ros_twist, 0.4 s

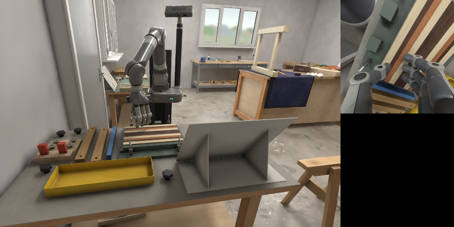R 639 -114 936, 8 6 -99, 81 57 10, 29, tips 0 -29 176, 30 24 178, 0 23 178, -30 24 178. Base. Camera 1546 -4 1353, -93 6 -37, 5 100 3

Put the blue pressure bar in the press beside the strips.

twist: {linear: {x: 0.067, y: -0.165, z: 0.001}, angular: {x: -0.05, y: 0.02, z: 1.26}}
gripper: {position: 0.018}
thumb: {thumb_x: 0.000, thumb_y: 0.017, thumb_z: -0.004}
index: {index_x: 0.000, index_y: -0.008, index_z: -0.002}
middle: {middle_x: 0.000, middle_y: -0.009, middle_z: -0.002}
ring: {ring_x: 0.000, ring_y: -0.012, ring_z: -0.002}
cmd_vel: {linear: {x: 0.000, y: 0.000}, angular: {z: 0.000}}
